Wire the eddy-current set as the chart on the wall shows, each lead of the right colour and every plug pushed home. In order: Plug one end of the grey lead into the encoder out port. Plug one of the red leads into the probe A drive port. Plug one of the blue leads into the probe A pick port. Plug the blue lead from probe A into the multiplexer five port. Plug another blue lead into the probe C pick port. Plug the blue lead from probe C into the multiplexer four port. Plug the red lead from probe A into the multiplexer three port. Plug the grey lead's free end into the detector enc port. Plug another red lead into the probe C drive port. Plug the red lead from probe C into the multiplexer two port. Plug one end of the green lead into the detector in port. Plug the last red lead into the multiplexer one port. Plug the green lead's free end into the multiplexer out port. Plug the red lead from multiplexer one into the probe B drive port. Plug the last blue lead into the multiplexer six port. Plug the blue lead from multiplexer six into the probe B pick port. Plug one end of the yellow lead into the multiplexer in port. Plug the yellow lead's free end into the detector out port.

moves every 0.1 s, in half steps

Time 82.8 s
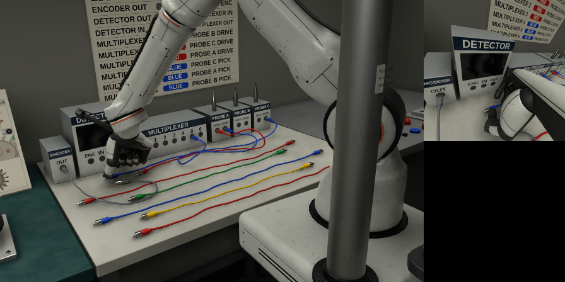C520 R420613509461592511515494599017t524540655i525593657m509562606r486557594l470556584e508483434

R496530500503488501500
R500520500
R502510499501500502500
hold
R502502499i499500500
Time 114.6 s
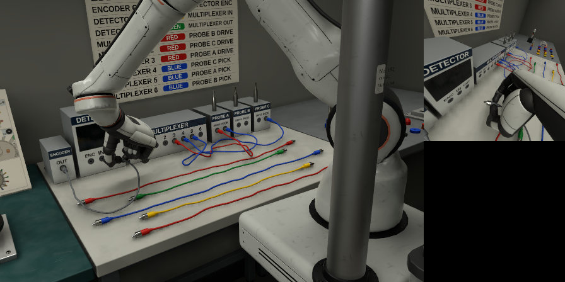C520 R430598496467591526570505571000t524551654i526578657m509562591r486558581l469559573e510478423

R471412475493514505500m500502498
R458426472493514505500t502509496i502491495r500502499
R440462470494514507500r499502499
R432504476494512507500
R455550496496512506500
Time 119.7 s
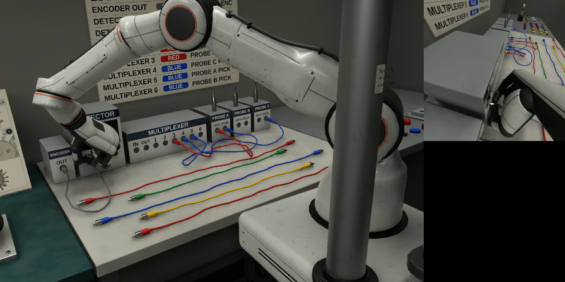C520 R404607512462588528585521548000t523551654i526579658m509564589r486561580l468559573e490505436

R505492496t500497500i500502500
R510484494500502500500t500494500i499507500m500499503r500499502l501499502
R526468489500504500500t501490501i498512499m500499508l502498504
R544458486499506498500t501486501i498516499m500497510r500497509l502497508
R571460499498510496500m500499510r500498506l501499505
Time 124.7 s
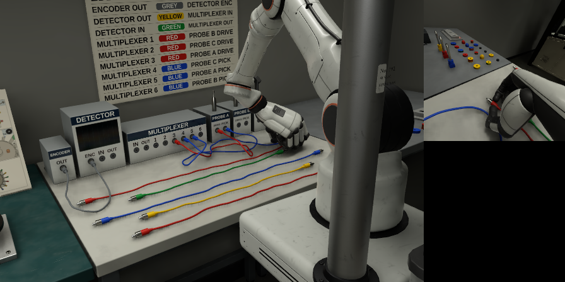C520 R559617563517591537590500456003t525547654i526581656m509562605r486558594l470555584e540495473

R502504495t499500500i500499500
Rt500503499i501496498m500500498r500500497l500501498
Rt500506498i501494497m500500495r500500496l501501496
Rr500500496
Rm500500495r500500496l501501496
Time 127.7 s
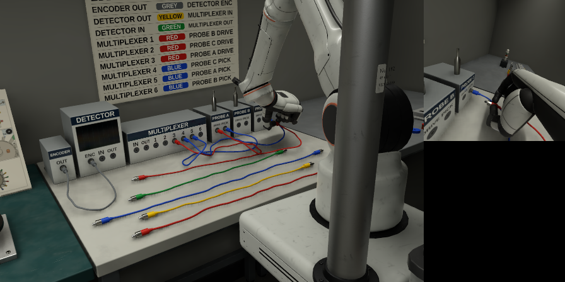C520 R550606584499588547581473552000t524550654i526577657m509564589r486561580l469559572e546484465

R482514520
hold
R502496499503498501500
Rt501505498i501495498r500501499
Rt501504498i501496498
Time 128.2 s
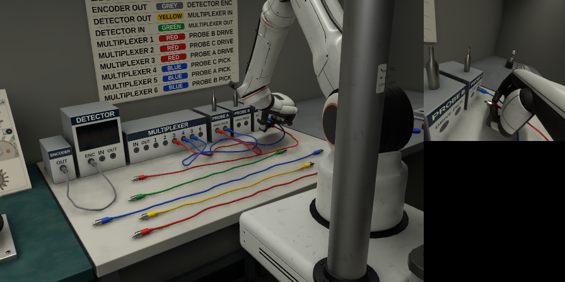C520 R548608587497588548579473555000t524550654i526577657m509564589r486561580l469559572e545486467

R501498502500502500500m500500501r499500500l501500501
R491496521497506497500
R482494540494508496500
R479494539
R482496529t501506498i501495497
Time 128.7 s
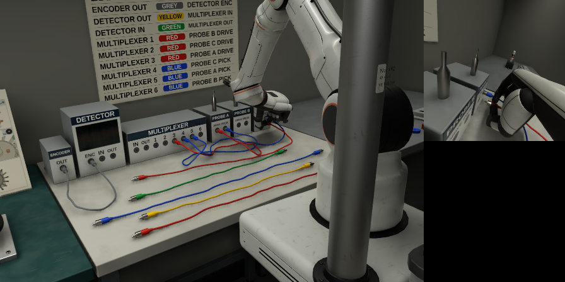C520 R545607594501589545581473553000t525550654i527577657m509564589r485561580l469559573e542491470

R486496519i501494497
R490496513i501495497
R495496509t500504498i500496498
R496496506500500500500
Rt502505498i501495497
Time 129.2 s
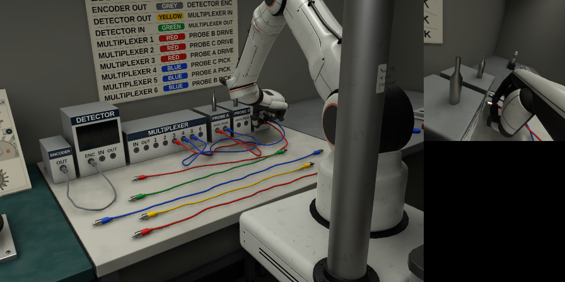C520 R542607597501589545581473553000t523550654i526577657m509564589r485561580l469559573e541493472

Rt502507498i501494497r500500499
Rt502507497i501493496
Rt503508497i502492496
Rt503509496i502491495m500500499
Rt503511495i502489494m500501500
R497496503t503517492i503484490m500500501r501500500
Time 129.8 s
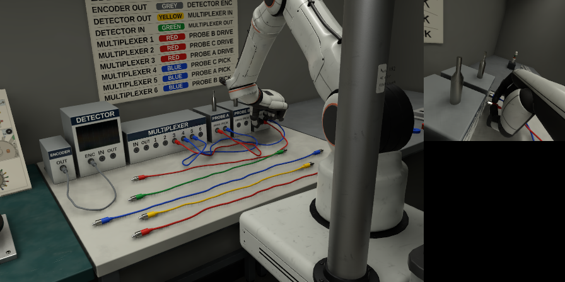C520 R542607597501589545581473553000t524550654i526577657m509564589r485561580l469559573e541494472

R496496506t504518491i504483489m500500501
R496494506t504519491i504482489
R494494507m500500499r499500499
Rl500500499
R496494506
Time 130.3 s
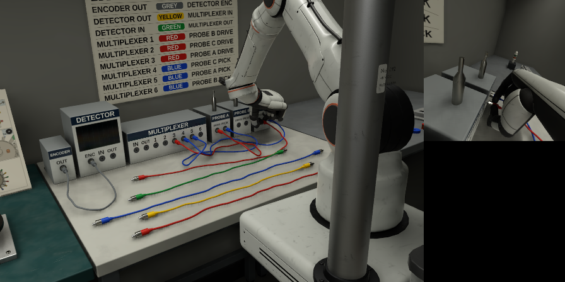C520 R542607598501590545581473552000t523551654i526577657m509564589r486561580l469559573e541494472

hold
hold
hold
hold
R494494507
R493494509
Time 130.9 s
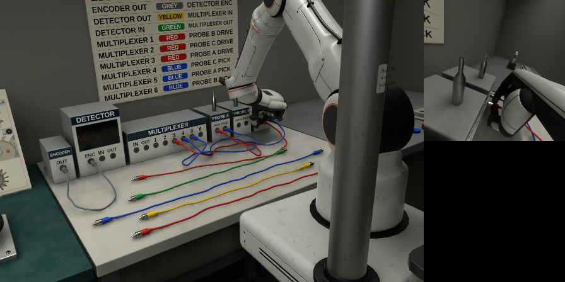C520 R542607598501589545581473552000t523551654i526576657m509564589r485561579l468559572e541494473

R490494513
R490494513
R490494513
R490494513
R490494513
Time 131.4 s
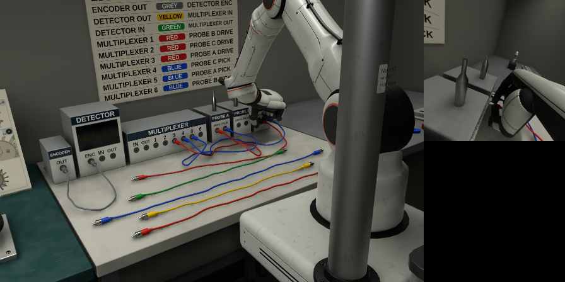C520 R541607599501590545581473552000t520551654i526577657m509564589r485561579l468559572e541495473

hold
hold
hold
R490492508
R488490507
R487490505
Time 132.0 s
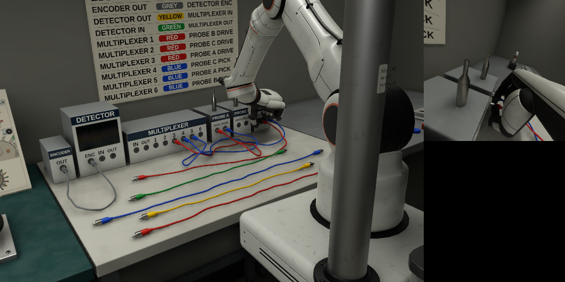C520 R541607599501589545581473552000t520551654i526577657m509564589r485561579l468559572e540495473

R487492505
R488496507
hold
R495500509
R499500509t504518491r500501500
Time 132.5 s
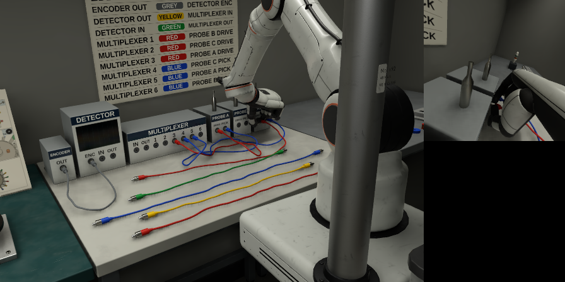C520 R540607600501589545581473552000t522551654i526577657m509564589r485561579l468559572e540496473

R502496510
R500494511
R497494510
R495494509
R494494507
hold
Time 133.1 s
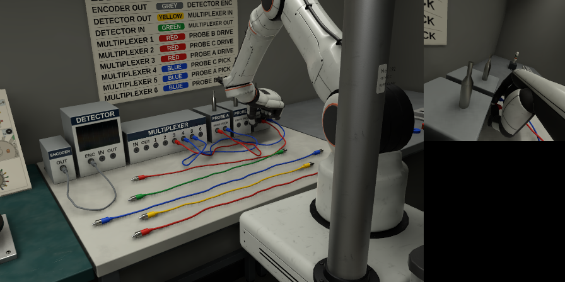C520 R540607600501589545581473552000t521551654i526577657m509564589r486561579l468559572e540496473

hold
Rt502510496i502490495
R498496505t500501500i500499500
R499496503t500499500i500501500
R500496500t501498500i500502500
R499492498t501498500i500503500
R500484494t500497500i499503500
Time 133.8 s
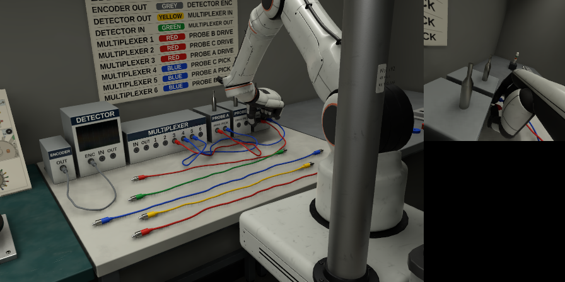C520 R540606600501589545581473552002t521548654i526579657m509564589r486561579l468559572e540495473

R498468475500498500500t501492500i498512499m500499506r500497504l501498505
R492456454498494501500t502487500i498518499m500499508r500496505
R474460435497488503500t501486502i498516499m500499508r500497510l501498508
R456478423495486504500t501493501i499508500m500500509l501499506
R444490419495484504500t501499500m500500508r500499505l500500504
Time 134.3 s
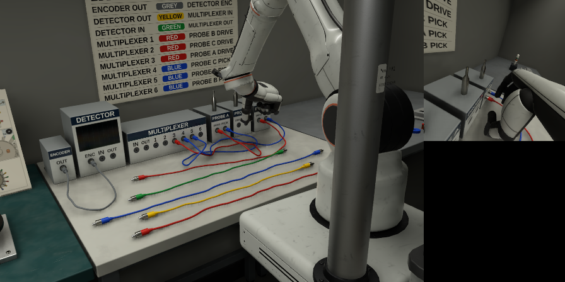C520 R532598585495590543576475560025t523534655i524598656m509562601r486557590l469556581e541483462

R439494419493482505500m500500506r500500503l500500502
R437498420493482505500r500500503l501500502
R434498423493482505500r500500503l501500502
R431500426491482506500m500500501l501500502
R430498429493482505500l500499501
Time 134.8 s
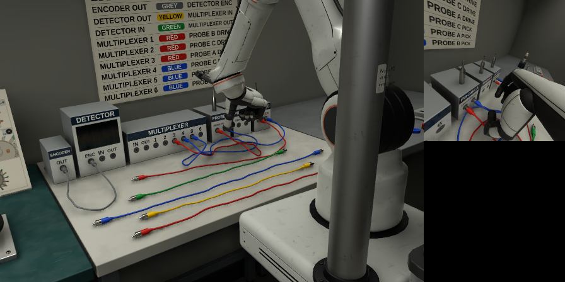C520 R513597564485591538566481573023t524535655i524598656m509562605r486557593l470556584e539474449

R429500432493482505500
R427500432493482505500
R425500433491482506500
R424500434491480506500
R424500436494480507500
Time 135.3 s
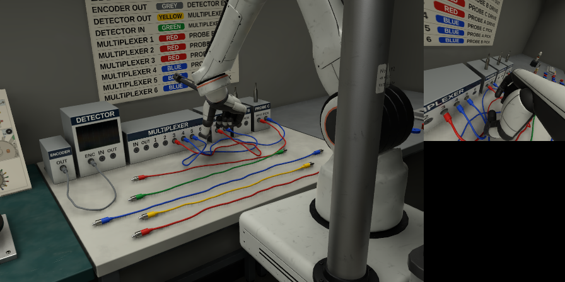C520 R492597545476592530553487584023t524535655i524598656m509562605r486557594l469555584e537470439

R424502434494482507500
R424506434493482505500
R426508435493480505500
R426512435494480507500
R428514434494482507500
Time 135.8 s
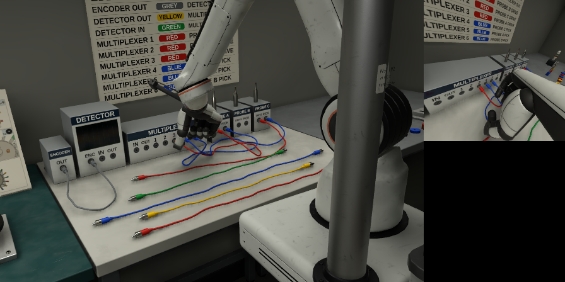C520 R473599529468592522540492591023t524535655i524598656m509562605r486557594l469555584e533468433

R429518432493482505500
R431520431493482505500
R432522433493482505500
R433522436494482507500
R446518446496486506500
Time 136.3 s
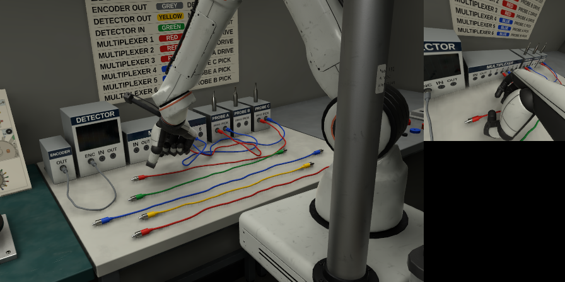C520 R451606508462592511524498597023t524535655i524598656m509562605r486557594l469555584e527470430

R462514459497490503500
R481506480
R495500493
hold
hold
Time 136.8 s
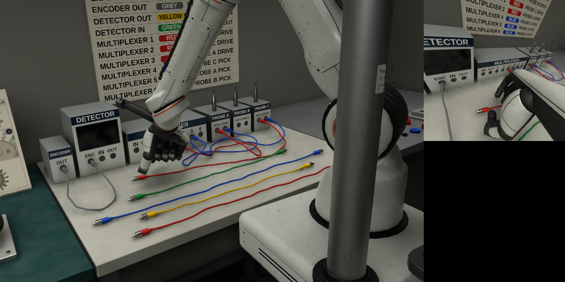C520 R447607504460591509521499598023t524535655i524598656m509562605r486557594l469555584e524470429

hold
hold
R483516500498496501500t501505500i501495500
R464534502498492501500
R470542501500494500500i500495500
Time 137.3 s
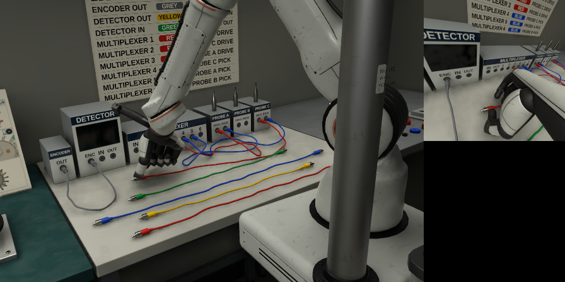C520 R442613504460591507518501598017t524539655i525593656m509562605r486557594l469555584e521473431

R487536499t500502500i500495500
R497524499501498502500t500502500i501495500
R501514497t500502500i501495500
R504506498t500503500i501495500
Rt500503500i500496500
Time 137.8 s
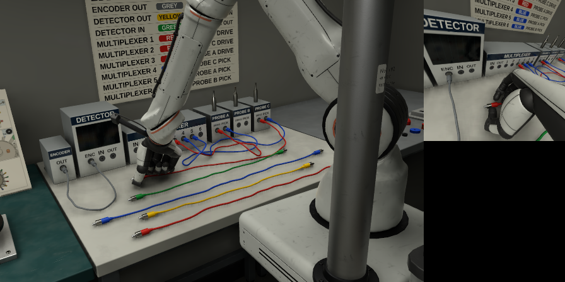C520 R441617504459591507517500599010t525543654i526586656m509562605r486557594l469555584e516477434

Rt499503500i500496500
Rt499503501i500496501
Rt499504501i500496501
Rt499504501i500496501
Rt499504500i500495500
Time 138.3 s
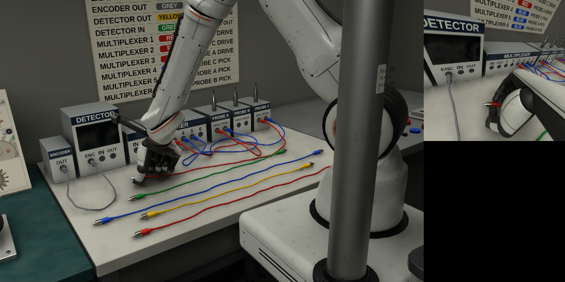C520 R441617504459591507517500599002t525548654i526580657m509562605r486557594l469555584e516477434

Rt499504500i500495500
Rt499500500i500499500l501500500
Rt500502499i501498498m500500498r500501498l501500499
Rt500504498i501496497m500499495r500500496l501501496
Rr500500496
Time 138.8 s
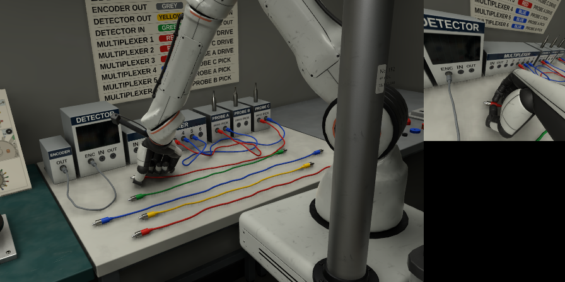C520 R441617504459591507517500599000t526549653i527578656m509562602r486557591l470556582e516477434

Rt499505498i500495498m500500495r500500496l501501496
Rt499505499m500500495r500500496l501501497
Rr500501496l501501497
Rm500500496r500501496l500501497
R502498499t500507498i501494498m500500496r500501496l500501497
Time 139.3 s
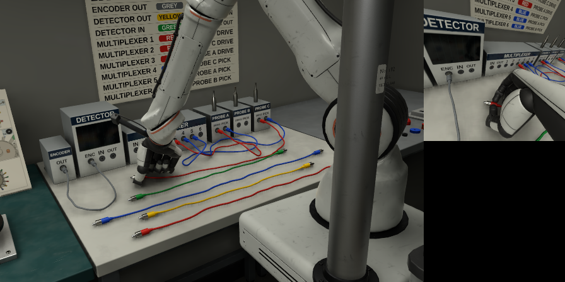C520 R441617504459591507517500599000t525549654i526578656m510562595r486558585l470558576e516477434

R502478499501504497500t500508497i501493497m500500496r500501496l500501497
R503450501503510497500m500500496r499501496l500501497
R503422507506520498500t500508497i501493497m500501497r499501497l500501497
R503408512509530494500t501509497i502492496r499502498
R506404515508534493500m500502498
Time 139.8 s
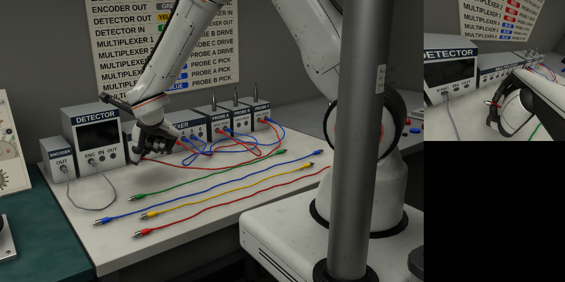C520 R441603506463592516531496595000t525551654i526577657m510562590r486559580l469559572e521472428

R512408519508536493500
R530424531508536493500
R550446542508534493500
R566476551510536492500
R572508551510536492500
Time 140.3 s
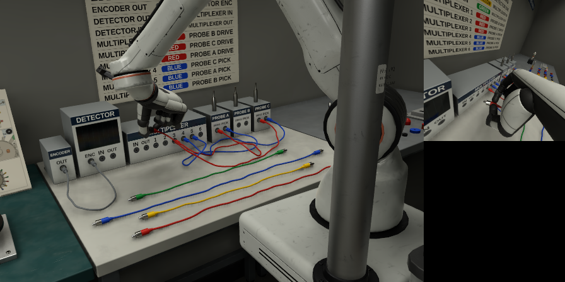C520 R454586518479592535562485577000t526551655i527577657m510564589r486560580l469559572e522471426

R566538545510536492500
R561560540510536492500
R543572537511536491500
R530576537512536493500
R507560538509528494500
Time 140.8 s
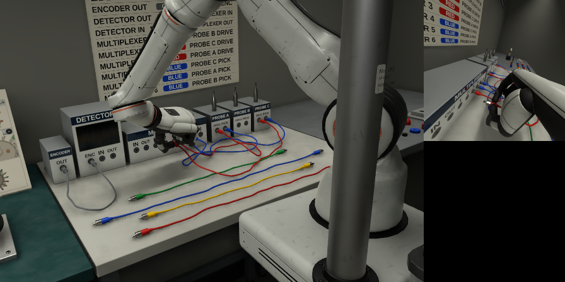C520 R466603530499589546582475551000t526551655i527577657m510564589r486560580l469559572e508484438

R491540536505520496500
R489518522504510498500
R499504507
hold
Rt500506497i500493497r500502499
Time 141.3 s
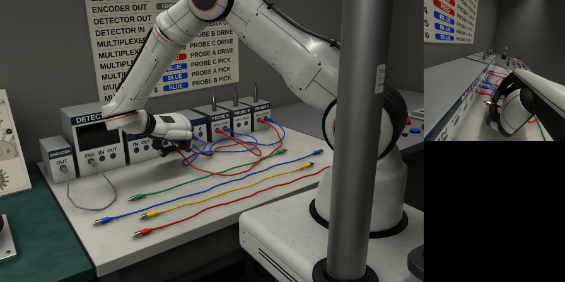C520 R465607534503588548585473545000t526551655i527577657m510564589r486560580l469559572e502493443

R502498499500500500500t500504498i500496498
R501498502m500500501r500501500
R493496514497496499500l500500501
R487494527497494497500
R485494532497496499500
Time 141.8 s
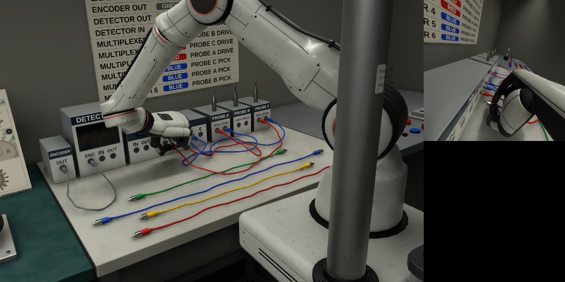C520 R462607538503589546584472547000t525551655i526577657m510564590r486561580l469559573e502495444

R485498528
R489498520
R492496512
R495496509
R498498505
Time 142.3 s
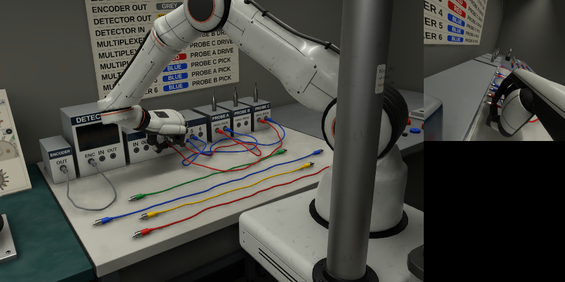C520 R459607542503589546583472548000t525551654i526577657m510564590r486561580l469559573e501498447

R500498504t501505498i501495498
Rt502506498i501494497l501500500
Rt502507497i501493496
Rt502508497i501492496m500500499
R501496502t503511495i502490494m499500500
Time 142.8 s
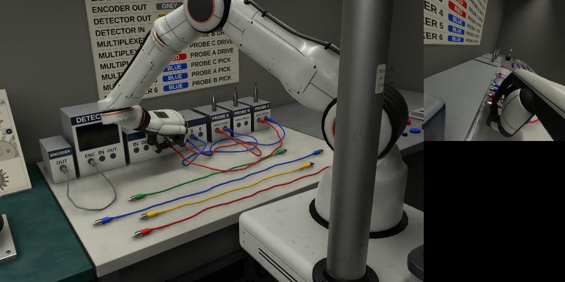C520 R459607543503589546583472548000t524551654i526577657m510564589r486561580l469560573e500498447

R498496505t503516492i503484491
R495496509t504518491i504482490
R494494511t504519491i502481489
R493494509
R495496509
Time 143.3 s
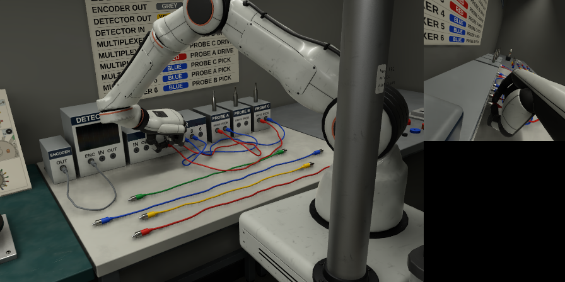C520 R458607544503589546584472548000t523552654i527577658m509564590r486561580l469560573e500500447

R494496511m501500499
R493496514
hold
hold
hold
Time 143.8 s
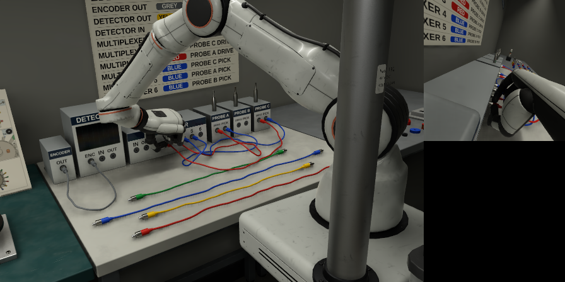C520 R457607545503589546584472548000t523552654i527577658m510564589r486561580l469559573e500501448

Rt505514493i502486491
Rt502505498i501495497
R501496502t500499500i501500500
R502494499i500501500
R501490497t500498500i500502500
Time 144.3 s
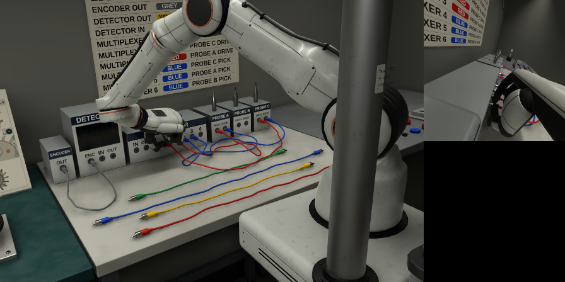C520 R457606545503589546583473548000t522550655i527578658m510564589r486561580l469559573e500500448

R503484492t501497500i500503500
R513468478501506502500t501494500i500507500m500499503r500499502l500499502
R526456468502514504500t501490500i498512499m500499508r500500505l500500504
R547460472502524506500t500488500i497514499m499499508r500497508l500499505
R570478482500532506500t500492500i498510499m499500509r500499504l502496505
